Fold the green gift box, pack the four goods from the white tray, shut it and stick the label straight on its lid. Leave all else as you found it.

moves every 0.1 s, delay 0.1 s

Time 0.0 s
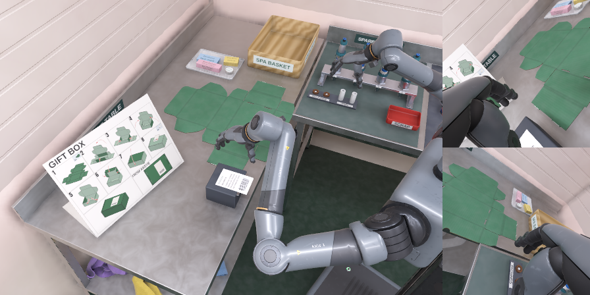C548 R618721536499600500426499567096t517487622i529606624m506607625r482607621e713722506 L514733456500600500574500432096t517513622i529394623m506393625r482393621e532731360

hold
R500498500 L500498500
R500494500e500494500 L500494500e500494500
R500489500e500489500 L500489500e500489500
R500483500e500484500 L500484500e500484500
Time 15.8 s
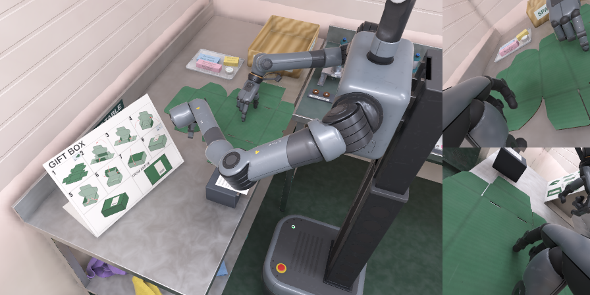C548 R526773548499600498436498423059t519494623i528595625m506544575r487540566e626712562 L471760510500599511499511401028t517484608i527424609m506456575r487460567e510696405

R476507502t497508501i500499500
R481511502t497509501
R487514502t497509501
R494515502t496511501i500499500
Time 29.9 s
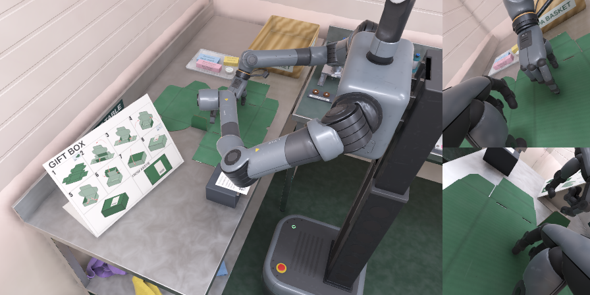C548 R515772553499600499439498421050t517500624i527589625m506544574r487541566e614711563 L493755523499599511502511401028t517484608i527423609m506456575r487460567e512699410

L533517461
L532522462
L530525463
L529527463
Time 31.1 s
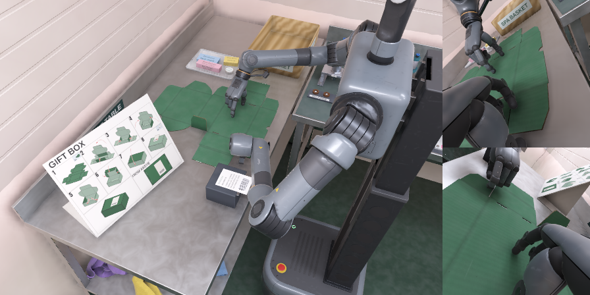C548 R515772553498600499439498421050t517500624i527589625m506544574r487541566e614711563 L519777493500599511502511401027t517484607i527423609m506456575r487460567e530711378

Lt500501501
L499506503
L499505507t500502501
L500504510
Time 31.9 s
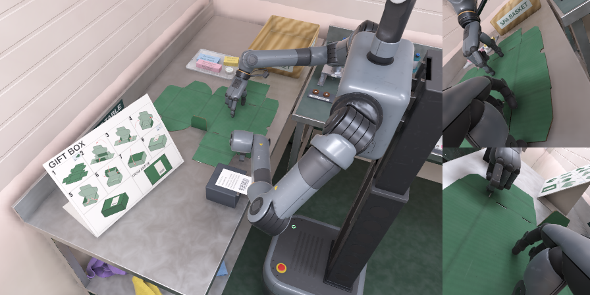C548 R515772553498600499439498421050t517500624i527589625m506544574r487541566e614711563 L520777496499600510502510400030t517486608i527423609m506456575r487460567e529712381

L500499505t501498500
L499495505
L500491505
L500488506t502497499
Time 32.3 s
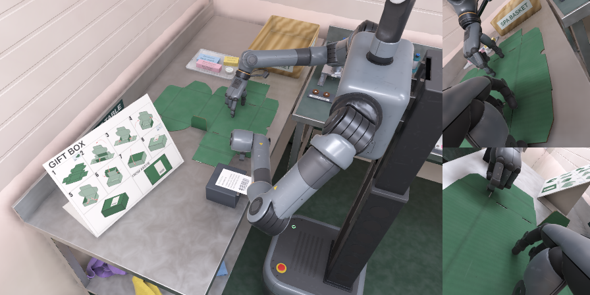C548 R515772553499600499439498421050t517500623i527588625m506544574r487541566e614711563 L520775496499600510502510401030t516487609i527423609m506456575r487460567e529712381

L501486508t502496498
L502483512
L504480516e492498508
L506480521t502496498
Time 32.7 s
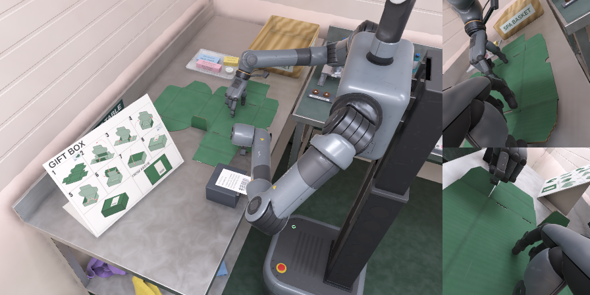C548 R515772553498600499439498421050t517499623i527589625m506544574r487541566e614711563 L520769498499599510502510401029t517486608i527423609m506456575r487460567e528711381

L508482525
L510486529
L511494532
L511503533
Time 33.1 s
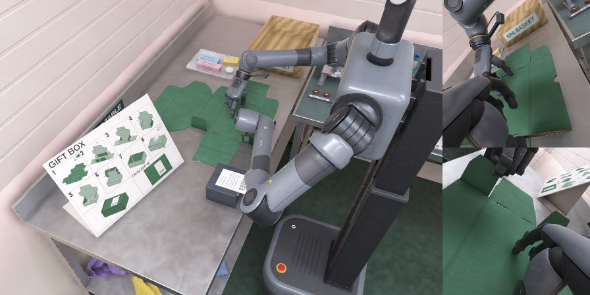C548 R515772553498600499439498421050t517499623i527589625m506544574r487541566e614711563 L524761507500599510502510401026t518482607i527423609m506456575r487460567e525712387

L511509532
L511516530t500501500
L510523528
L507526524t499502501
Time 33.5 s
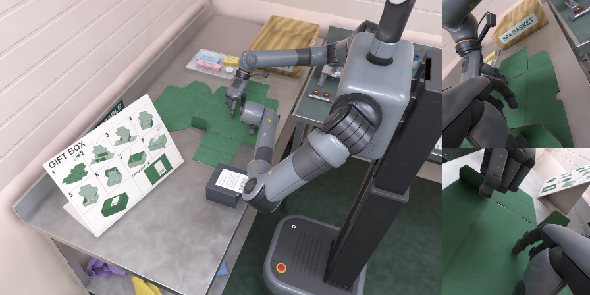C548 R515772553498600499439498421050t517500623i527589625m506544574r487541566e614711564 L530766520500599510502510401026t519482607i527423609m506456575r487460567e527717400

L505527518
L503522512
L501512506t499501500
L500507503t500501501
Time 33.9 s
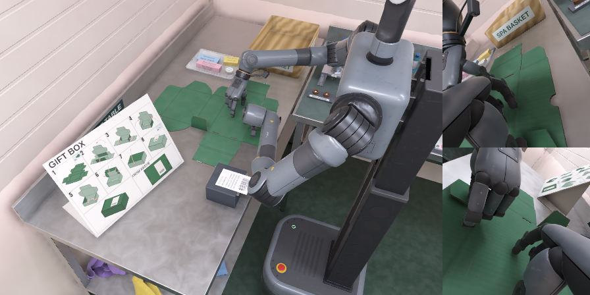C548 R515772553498600499439498421050t517500623i527589625m506544574r487541566e614711564 L532774526500599510502510401027t517484607i527423609m506456575r487460567e531720408

hold
L497501500
L495488494t501501501
L492471488
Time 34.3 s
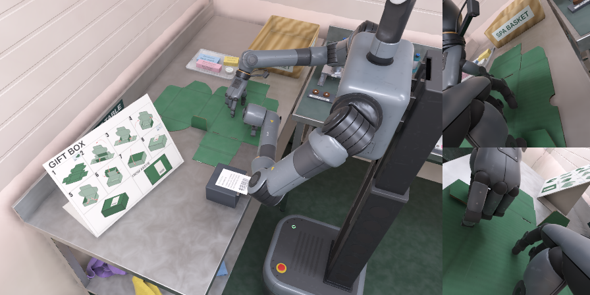C548 R515772553498600499439498421050t517499623i527589625m506544574r487541566e614711564 L532773526500600510502510401028t517484608i527423609m506456575r487460567e531720408

L489459481
L484461476
L476472472
L468484469
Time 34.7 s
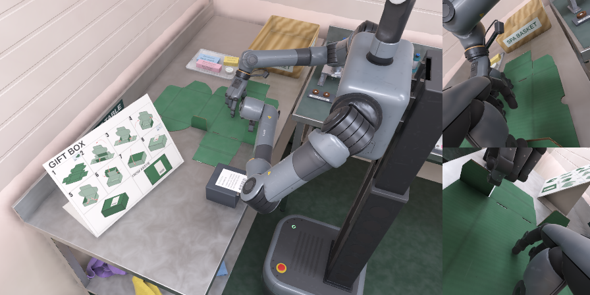C548 R515772553498600499439498421050t517500623i527589625m506544574r487541566e614711564 L527757517499599511502511401028t518485608i527423609m506456575r487460567e526715399

L462495467
L459502467t500500499e490475469
L458507467
L459512468
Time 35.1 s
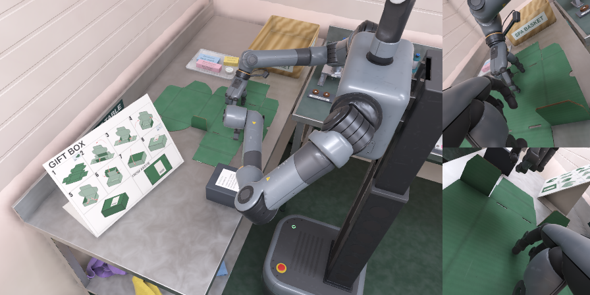C548 R515772553499600499439498421050t517500623i527589625m506544574r487541566e614711564 L511755502499599511502511401028t518485608i527423609m506456575r487460567e521706385

L461519469
L463524470
L464528471
L468529475
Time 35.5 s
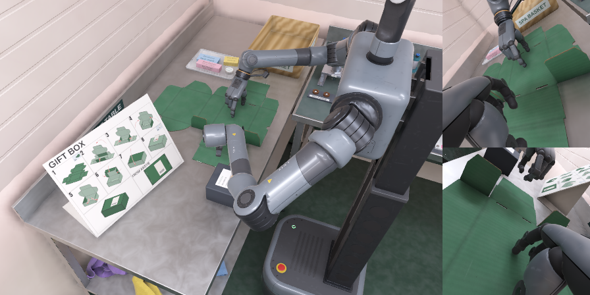C548 R515772553499600499439498421050t517500623i527589625m506544574r487541566e614711563 L495764488499599511502511401028t518485608i527423609m506456575r487460567e520698376

L476526483
L486523492
L494523498
L498520501
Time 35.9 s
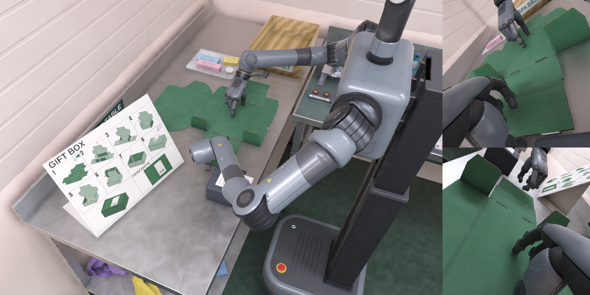C548 R515772553499600499439498421050t517500623i527589625m506544574r487541566e614711564 L487774481500599511502511401028t518485608i527423609m506456575r487460567e519697376

hold
L499504502
hold
hold
L500504506
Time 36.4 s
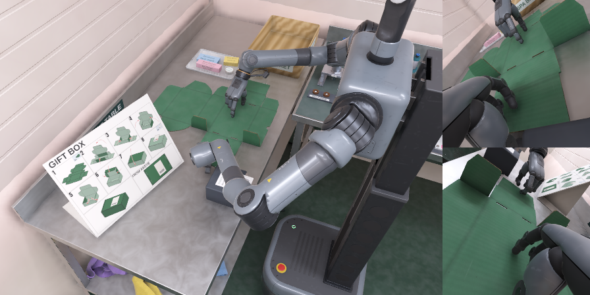C548 R515772553498600499439498421050t517500623i527589625m506544574r487541566e614711563 L487777481499599510502510401028t518484608i527423609m506456575r487460567e520699377

L502503510t499500500
L503503511
L503503511
L501503508t500500501
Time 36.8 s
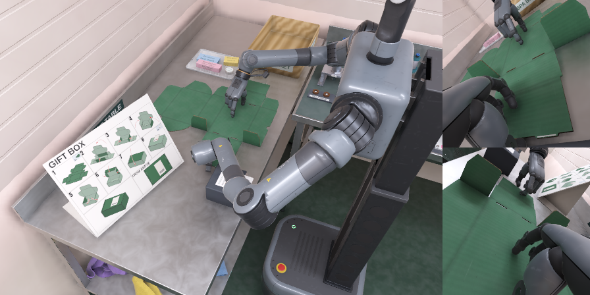C548 R515772553498600499439498421050t517499623i527589625m506544574r487541566e614711563 L488777484499599510501510401028t517484607i527423609m506456575r487460567e520700379

L501502505
L501499505t501499500
L500495505t502499500
L500492505
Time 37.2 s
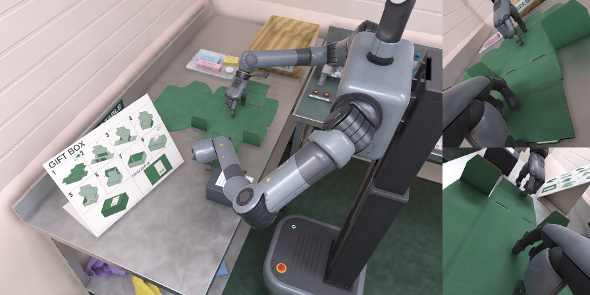C548 R515772553498600499439498421050t517499623i527589625m506544574r487541566e614711563 L488777485499600510502510400029t515485609i527423609m506456575r487460567e520700379

L501489506
L502487508t503498499
L502485509
L504484512t503497498
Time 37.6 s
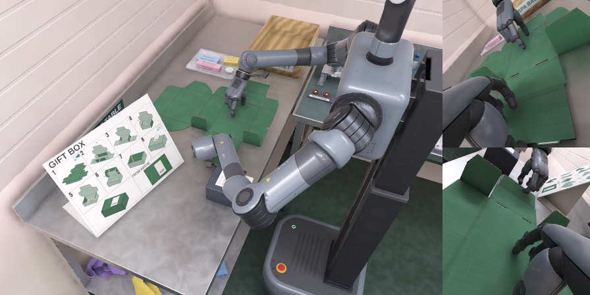C548 R515772553498600499439498421050t517499623i527589625m506544574r487541566e614711563 L488773485499600510501510401030t516486609i527423609m506456575r487460567e519699378

L505483515
L506483518t503496497
L508483521
L509483524t503496498
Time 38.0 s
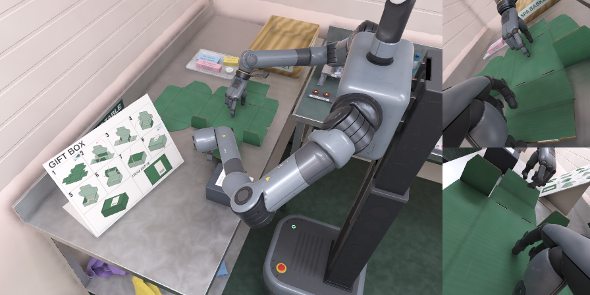C548 R515772553498600499439498421051t517499623i527588625m506544574r487541566e614711563 L489765488499600510501510400030t517486608i527423609m506456575r487460567e518697379

L509483525
L509483524
L509480524
L509479524t501501500
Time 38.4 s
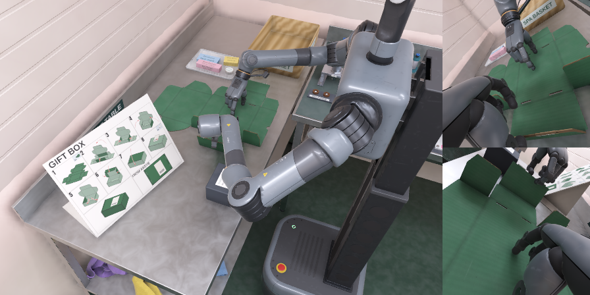C548 R515772553499600499439498421050t517499623i527589625m506544574r487541566e614711563 L493757497499599510501510401026t519482607i527423609m506456575r487460567e516698383

L508481525
L509483527t500502500
L510486530t500502500
L510489530t499502500e494500523
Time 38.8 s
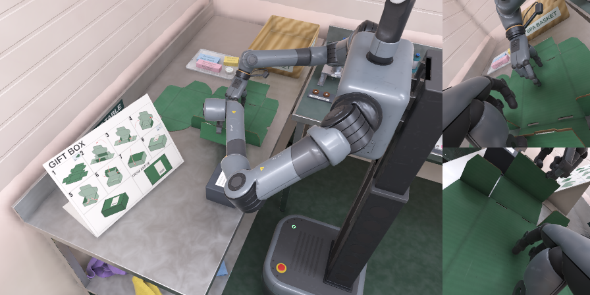C548 R515772553499600499439498421050t517499623i527589625m506544574r487541566e614711563 L498748507500599510501510401026t519483607i527423609m506456575r487460567e514698390

L508492525
L500498507t499501500
L491505485
L485510469
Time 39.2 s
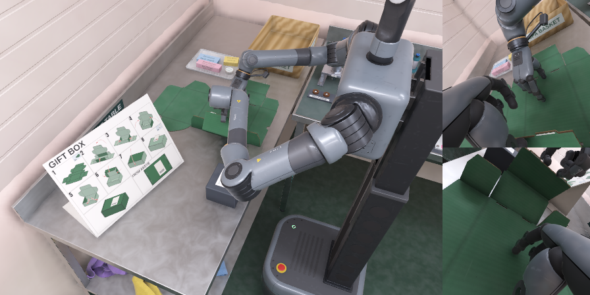C548 R515772553499600499439498421050t517500623i527589625m506544574r487541566e614711564 L501744515499599510501510401028t518484608i527423609m506456575r487460567e512698397

L483510463
L485501469
L490490482t499503502i500497503
L501487507t499510510i500491510
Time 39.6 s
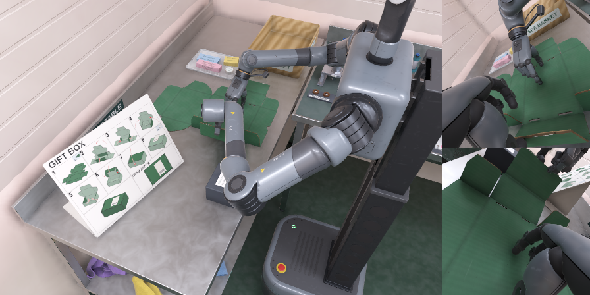C548 R515772553498600499439498421050t517499623i527589625m506544574r487541566e614711564 L495746501499599511502511401028t518485608i527423609m506456575r487460567e514695385

L510489528t500512515i501487516
L513493535t500513512i501487512
L511497530
L506500517t500504502i500497501
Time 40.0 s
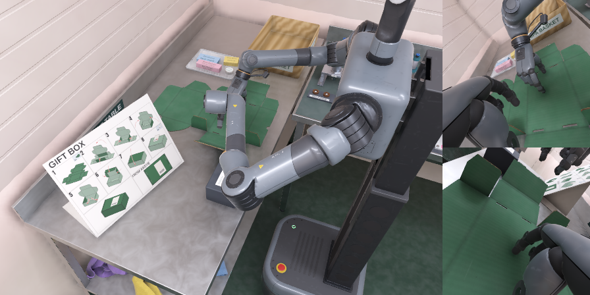C548 R515772553499600499439498421050t517499623i527589625m506544574r487541566e614711564 L499741508500599510501510401048t517497621i528409624m506456575r487460567e512696391

L501500506t500501501
L498501502t500501500
Lt500501500
hold
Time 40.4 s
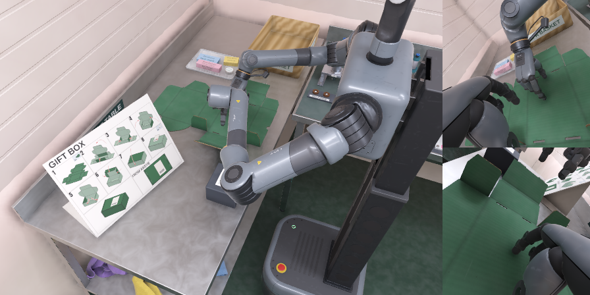C548 R515772553499600499439498421050t517500623i527589625m506544574r487541566e614711564 L501741512499599510502510401053t517501624i528406625m506456575r487460567e511697394

hold
hold
L498502502
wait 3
Li500499500
Lt500503500i500496500m500499511r500501505
Lt500507500i501493500m500485534r500499524
Lt500509499i501493500m500463546r499473549
